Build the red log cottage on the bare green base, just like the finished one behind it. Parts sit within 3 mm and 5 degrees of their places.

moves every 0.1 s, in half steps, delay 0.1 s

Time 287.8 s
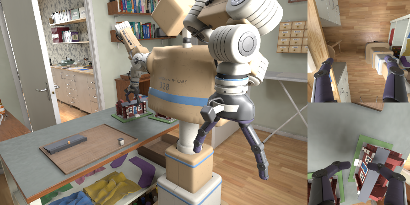C517 R458614599482597514422477558036t500474630i500526631e458491588 L540565350500600500428500570126t500575646i500426647e539492403

R483556412490434479500
R479564416493430480500
R474560420495428481500
R461546420497424484500
R446530420499422490500
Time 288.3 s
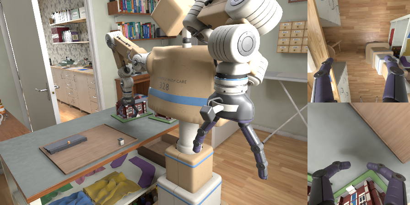C517 R453629576497600500400497501036t500474630i500526631e443503586 L540565350500600500428500570126t500575646i500426647e539492403

R432512422502420496500
R420502426500416500500
R414498429500416500500
R414498429500416500500
R412496430500416500500
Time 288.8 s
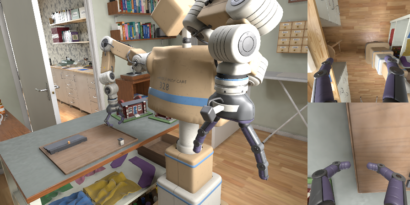C517 R433632557501600500426501433036t500474630i500526631e436511583 L540565350500600500428500570126t500575646i500426647e539491403

R409496433500416503500
R406498432500416503500
R409498435500418503500
R424496447501428502500e490646482
R440498456501440502500e485614460
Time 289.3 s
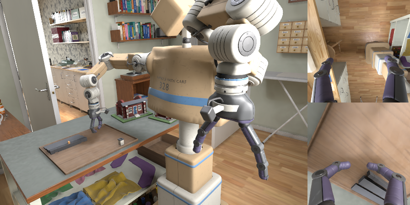C517 R409632539500600499491499400036t500474630i500526631e430534582 L540565350500600500428500570126t500575646i500426647e539491403

R447498456501446502500e475560448
R443498454501444502500e463524434
R433496452500438503500e459508427
R430498451500436503500e463504424
R433500452500438503500e466502419 L504498502
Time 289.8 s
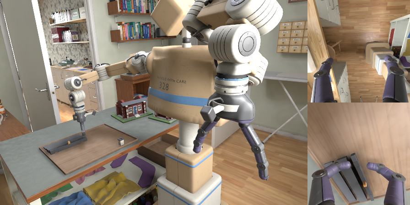C517 R393633527501600500543499410036t500474630i500526631e424549569 L540565350500600500428500570126t500575646i500426647e539491403

R440502456500444503500e471496422
R461504473501464504500e481492446
R481504487501482504500
R497500497
hold
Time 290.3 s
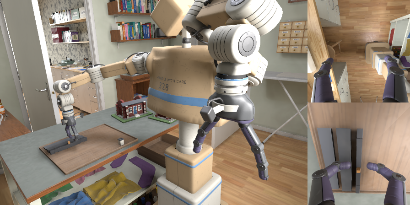C517 R382635520500600500571500430036t500474630i500526631e418548554 L540565350500600500428500570126t500575646i500426647e539491404

hold
R503498500
Rt500508500i500492500
R503494500t500501499i500497499
R503492500i500499500
Rt500502500i500495500
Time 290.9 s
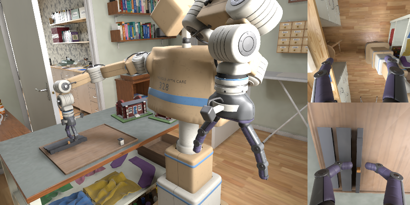C517 R381634520500600500571500429028t500477630i500522630e418548554 L540565350500600500428500570126t500575646i500426647e539491403

Rt500503500i500496500e498492494
R504498499t500504500i500495500
R504498499t500504500i500496500
hold
R503498500t500503500
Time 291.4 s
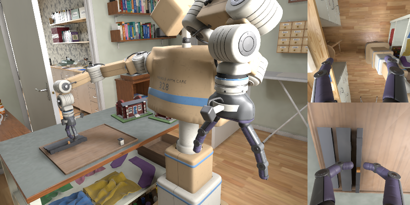C517 R382635520500600500571500429020t500481630i500517630e417547554 L540565350500600500428500570126t500575646i500426647e539491403

Rt500500499i500498499
Rt500503498i500493497
Rt500499500i500499500
Rt500503499i500496498
Rt500501501i500503502
Rt500501501
hold
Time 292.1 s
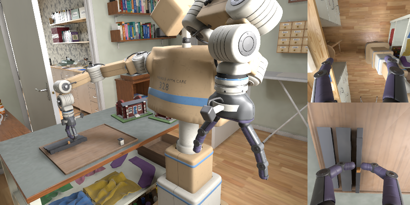C517 R382635519500600500571500429011t500484629i500512629e417547554 L540565350500600500428500570126t500575646i500426647e539491403

hold
Ri500501500
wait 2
R503500500
R503504500
R503512500
R503516500497498500500
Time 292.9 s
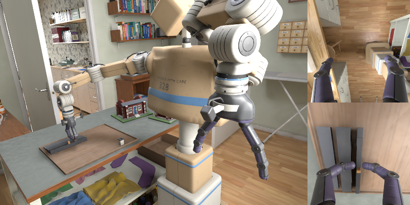C517 R381635519500600500571500429015t500484630i500515631e417548554 L540565350500600500428500570126t500575646i500426647e539491403

R504514499
R503506500500500500500
hold
R504498499
hold
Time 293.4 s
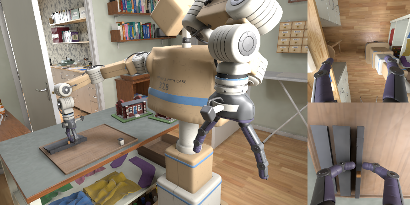C517 R381639519500600500571499430015t500484630i500515631e417549553 L540565350500600500428500570126t500575646i500426647e539491403

hold
Rt500505500i500495500
hold
R503496500t500505500i500495500
Rt500499499i500499499
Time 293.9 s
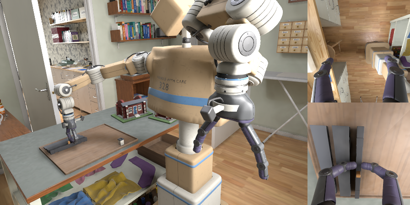C517 R382639519500600500571500430009t500487630i500513631e417549553 L540565350500600500428500570126t500575646i500426647e539491403

Rt500502498i500494497
hold
Rt500504498
Ri500494497
Ri500493496
Rt500505497i500492495
hold
Rt500506497i500490495
hold
Rt500507496i500489494
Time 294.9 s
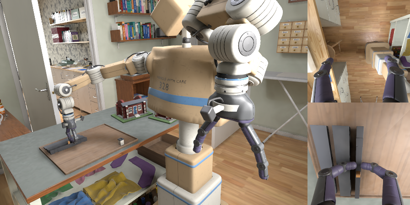C517 R381639519500600500571500430008t500487630i500512631e417549553 L540565350500600500428500570126t500575646i500426647e539491403

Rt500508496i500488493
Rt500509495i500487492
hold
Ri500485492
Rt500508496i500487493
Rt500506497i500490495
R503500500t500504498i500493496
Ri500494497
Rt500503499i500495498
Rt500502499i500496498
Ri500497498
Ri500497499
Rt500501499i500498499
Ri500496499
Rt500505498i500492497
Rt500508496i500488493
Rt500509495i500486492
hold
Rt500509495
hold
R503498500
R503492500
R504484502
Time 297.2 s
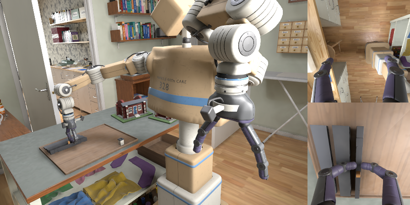C517 R381639519500600500571500430008t500487630i500512630e417549553 L540565350500600500428500570126t500575646i500426647e539491403

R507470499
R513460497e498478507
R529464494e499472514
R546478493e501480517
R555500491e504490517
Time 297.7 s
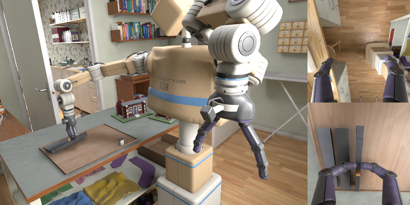C517 R384633519500600500571500430008t500487630i500512630e417545556 L540565350500600500428500570126t500575646i500426647e539491403

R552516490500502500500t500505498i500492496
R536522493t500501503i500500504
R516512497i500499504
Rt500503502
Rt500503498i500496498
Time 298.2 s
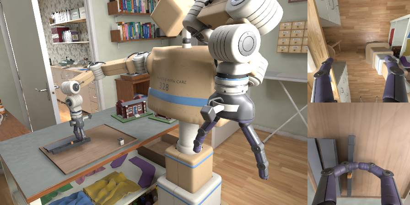C517 R393636517500600500571500429000t500492630i500506630e418545559 L540565350500600500428500570126t500575646i500426647e539492403

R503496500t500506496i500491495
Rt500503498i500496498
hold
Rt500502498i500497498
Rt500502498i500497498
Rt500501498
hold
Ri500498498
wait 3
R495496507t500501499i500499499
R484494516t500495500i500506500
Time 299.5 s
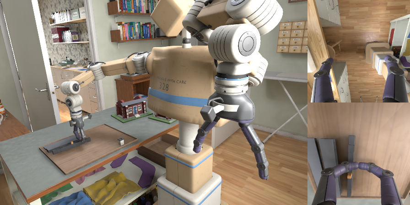C517 R393636517500600500571500429000t500492630i500506630e418545559 L540565350500600500428500570126t500575646i500426647e539492403

R465490532t500486501i500516501
R451490547t500482501i500520501
R444494552t500486501
R449498545t500493500
R468502530501498502500
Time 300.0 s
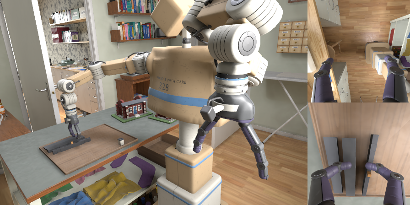C517 R382635527501600500571499429034t500474631i500524631e418544560 L540565350500600500428500570126t500575646i500426647e539492403

R486502514i500501500
Rt500501500
R503498500i500499500
hold
hold
hold
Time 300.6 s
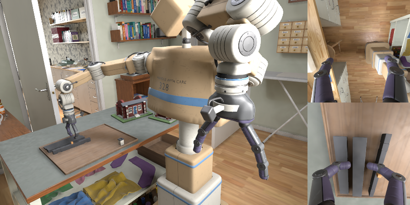C517 R378636530500600500571500430035t500474631i500525631e418545558 L540565350500600500428500570126t500575646i500426647e539492403

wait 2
R499498496
R495498491
R489502483
R485506482
R488512486
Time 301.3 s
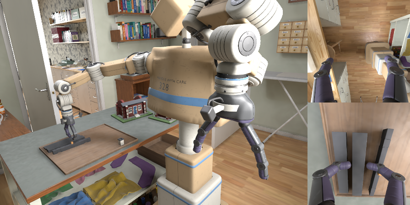C517 R376637527500600500571500430035t500474631i500525631e417545555 L540565350500600500428500570126t500575646i500426647e539492403

R498516494
R502512499
R503506500498502501500
hold
R504498499500500500500
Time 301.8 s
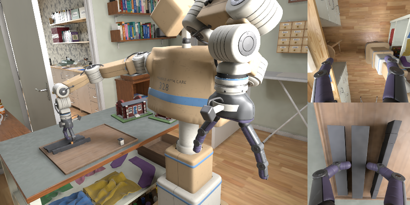C517 R374641526500600500571500429035t500474631i500525631e416548551 L540565350500600500428500570126t500575646i500426647e539491403

hold
R503498500i500501500
hold
Rt500505499i500495500
Ri500495500
Ri500495500
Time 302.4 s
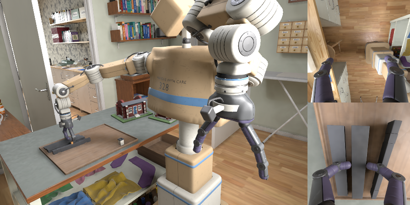C517 R374641526500600500571499429033t500475630i500525630e416548550 L540565350500600500428500570126t500575646i500426647e539492403

Rt500500499i500498499
Rt500502499i500495498
hold
Rt500503499i500495498
hold
Ri500495498
Rt500502499i500496499
Rt500501500i500499500
Rt500499500i500501500
Rt500498500i500502500
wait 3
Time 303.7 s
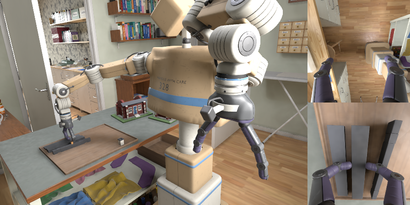C517 R374641526500600500571500429032t500475630i500524630e416548550 L540565350500600500428500570126t500575646i500426647e539492403

R506494500
hold
R503494500
Ri500501500
hold
hold
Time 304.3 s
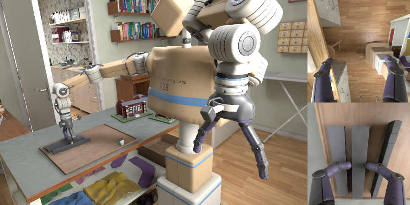C517 R374641526500600500571500429033t500475630i500524630e416548550 L540565350500600500428500570126t500575646i500426647e539492403

Rt500505500i500496500
hold
Ri500496500
Rt500499500i500498500
Rt500503498i500492497
Rt500506497i500488495
Rt500505497i500491496
Rt500507497i500489495
Rt500508497i500488495
Rt500508496
Rt500509496i500487494
R506496500i500486494
R506490500
